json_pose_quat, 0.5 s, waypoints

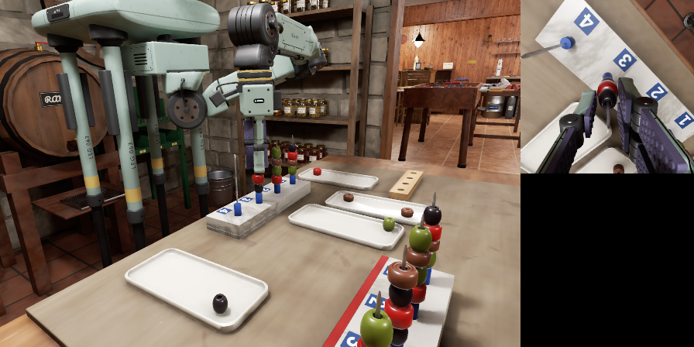R 580 -159 128, 0 0 -100, -69 72 0, 21. Base. Camera 942 -661 291, -55 78 -29, 82 57 -3
{"arm": {"position": [0.580, -0.159, 0.128], "rotation": [0.001, -0.374, 0.927, 0.000], "gripper": 0.021}, "base": [0.000, 0.000, 0.000]}

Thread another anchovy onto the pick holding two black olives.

{"arm": {"position": [0.580, -0.159, 0.144], "rotation": [0.002, -0.373, 0.928, 0.000], "gripper": 0.028}}
